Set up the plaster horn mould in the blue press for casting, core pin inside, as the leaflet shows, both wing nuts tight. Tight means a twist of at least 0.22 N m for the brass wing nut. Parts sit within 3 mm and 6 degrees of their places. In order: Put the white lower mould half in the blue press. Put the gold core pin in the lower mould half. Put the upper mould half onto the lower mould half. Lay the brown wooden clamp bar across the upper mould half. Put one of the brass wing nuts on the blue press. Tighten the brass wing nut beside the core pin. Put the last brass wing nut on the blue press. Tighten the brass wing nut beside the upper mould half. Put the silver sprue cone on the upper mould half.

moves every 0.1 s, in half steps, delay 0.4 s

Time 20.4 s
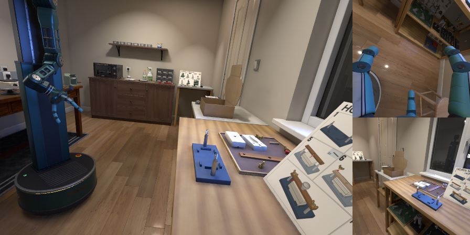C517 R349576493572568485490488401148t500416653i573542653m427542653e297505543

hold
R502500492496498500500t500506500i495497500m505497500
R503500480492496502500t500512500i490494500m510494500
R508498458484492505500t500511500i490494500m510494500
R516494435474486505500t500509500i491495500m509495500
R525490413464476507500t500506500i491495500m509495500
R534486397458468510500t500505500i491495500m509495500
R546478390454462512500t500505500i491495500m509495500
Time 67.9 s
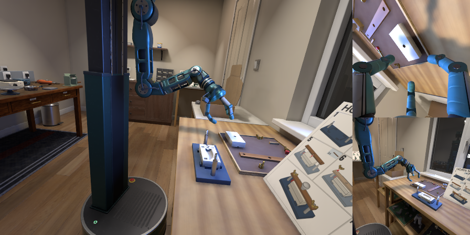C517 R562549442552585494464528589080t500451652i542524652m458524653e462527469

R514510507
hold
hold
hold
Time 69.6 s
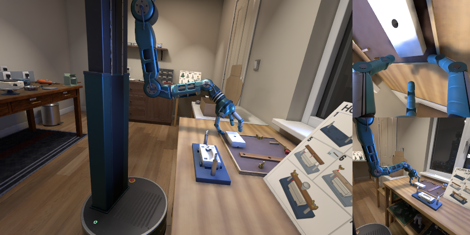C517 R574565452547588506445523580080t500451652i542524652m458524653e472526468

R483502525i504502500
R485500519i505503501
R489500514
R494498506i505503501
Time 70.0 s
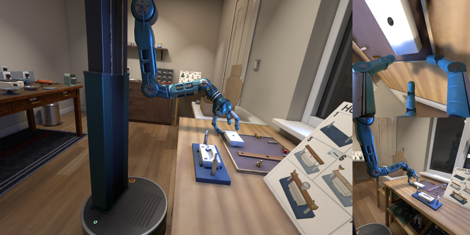C517 R571565455547588506445524580079t500451652i540523652m458524653e469527469

R500492500i505503500
R502474498
R504456496
R502454496i499499500
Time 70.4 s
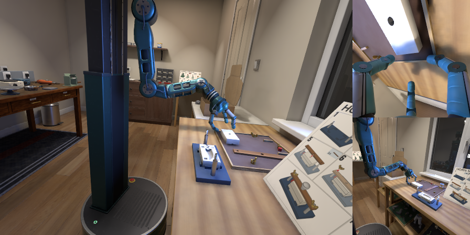C517 R568565459547588506445524580079t500451652i541523652m458524653e466527469

R502464498
R502480500
R502492500i498499500
hold
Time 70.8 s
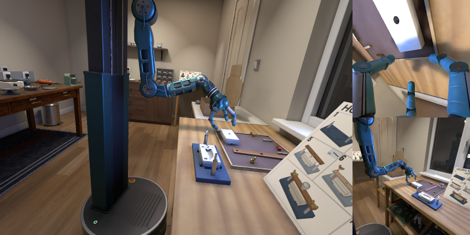C517 R568561459547588506445523580083t500451652i545526653m458524653e467527469

hold
R500486500502500500500t500505501i496497500m505497500
R502470500506502498500t500511501i491495500m510494500
R506448498516508495500t500512500i490494500m511494500
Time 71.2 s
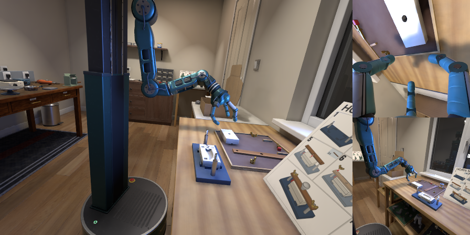C517 R569555459547588506445523580081t500451652i543525653m458524653e469527469

R510432500528514491500t500513500i489494500m511494500
R516418499540520487500t500513500i489494500m511494500
R518418497550524486500t500513500i489494500m511493500
R522426497557528484500t500506500i490494500m505497500
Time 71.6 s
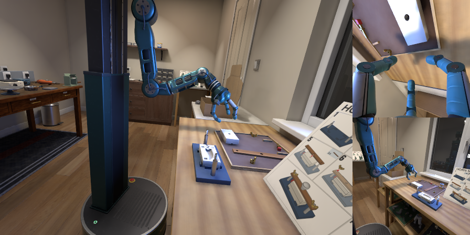C517 R569551459548588508447521582067t500459653i537521653m464521653e469527469

R522440499561532484500t500505499i495497499m506497499
R522454499563534484500m503498499
R522460499564536486500t500506498i495497497m507496497
R522466499564536488500t500501500i499499500m502499500
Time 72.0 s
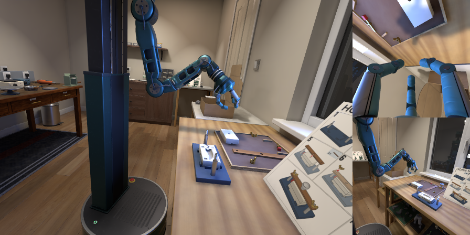C517 R572534459558577525461499592036t500475653i524514653m477513653e476525467

R524470501564536490500t500502499i497498499m503498499
R524474501562538492500t500506498i493496497m507496497
R524476503562538494500t500498501i500500501m499501501
R524478503562540496500
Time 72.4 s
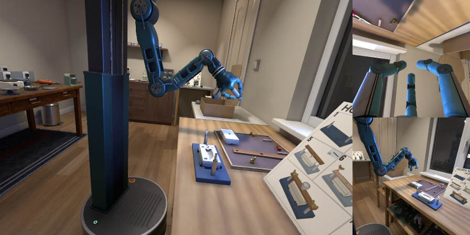C517 R577525459572558538479465591027t500479652i520511651m481511652e479524464

R524480503562540498500
R524482505562540500500i502501501
R524484505560540502500
R524484505560540504500
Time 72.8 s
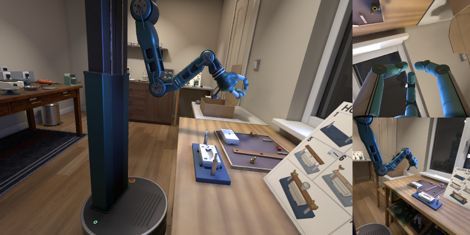C517 R583518460587532537500424565020t500481652i516509651m485509651e480524463

R524484503560540504500
R524484503560542506500
R524486503560542510500
R526486505562542512500
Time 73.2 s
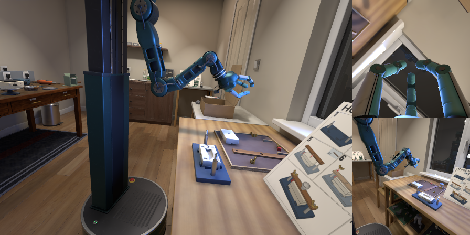C517 R588514460595520523513405530026t500478653i518510652m482511652e482524464

R526486505561540514500
R526486503561540516500
R526488503559540518500
R526488503559538520500
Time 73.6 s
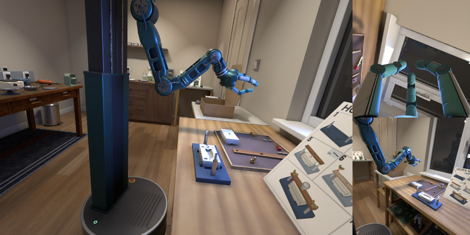C517 R593511461598519502519403483026t500478653i518511652m482511653e487522464

R528488501559538522500
R528490501559538524500
R528490501559538526500
R528492501559536528500
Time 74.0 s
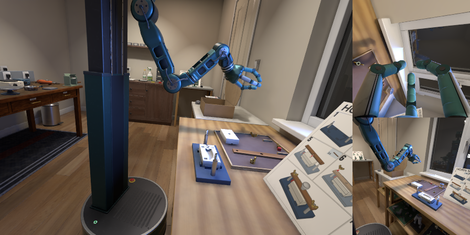C517 R599509461592536483517427434026t500478653i518511652m482511653e497518465

R528492499559534530500
R528492499557532532500
R528492499557532532500
R528494497555532534500
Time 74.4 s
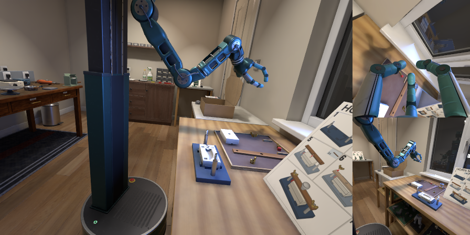C517 R604507462578559480504463407026t500478653i518511652m482511653e508510463

R530496497555530536500
R530498497555526538500
R528500499555524538500
R526502497549522536500
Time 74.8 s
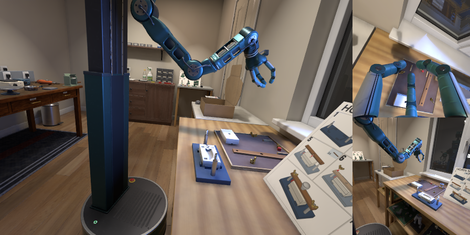C517 R610506462558581493485502401026t500478653i518511652m482511653e520500459

R522504497541518531500
R514504499529512521500
R508504500518508513500
R504502500
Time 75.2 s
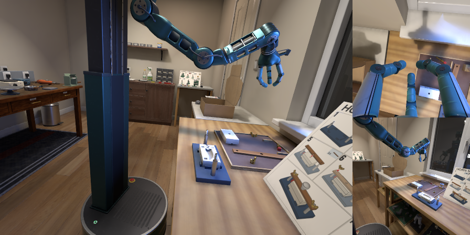C517 R614506462537592515465529411026t500478653i518511652m482511653e529486452

R502500500502502502500
hold
hold
hold
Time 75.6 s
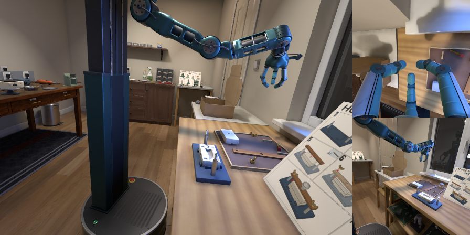C517 R617507463523591533450540423026t500478653i518511652m482511653e533476447

B494500500
B482500500
B469500500
B458500500
B448500500
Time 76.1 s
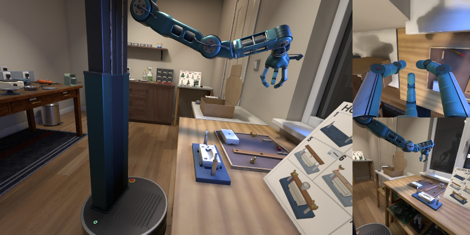C517 R618507463522591534449541424026t500478653i518511652m482511653e534475447

B440500499
B434500499
B432500500
B433500500
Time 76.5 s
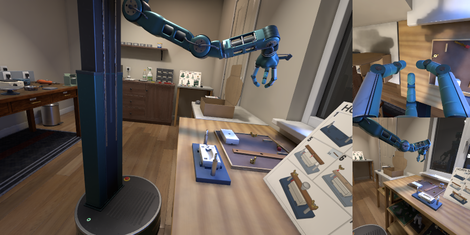C517 R605507466522591534449541424026t500478653i518511652m482511653e523475450

B437500500
B443500500
B450500500
B460500500
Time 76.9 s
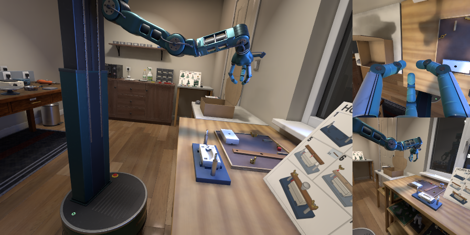C517 R578507474522591534449541424026t500478653i518511652m482511653e497475458

B473500500
B486500500
B496500497
B500500489
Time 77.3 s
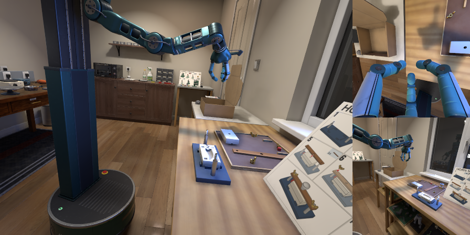C517 R556507481523591534449541424026t500478653i518511652m482511653e474475465

B501500478
R498500496 B500500466
R494496496 B500500456
B500500447
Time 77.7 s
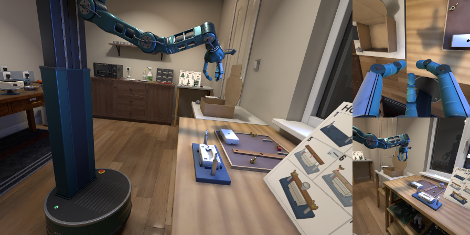C517 R550507482523591534449541424026t500478653i518511652m482511653e467475467

R500500498 B500500438
B500500431
R502500498 B500500425
R498498498 B500500421
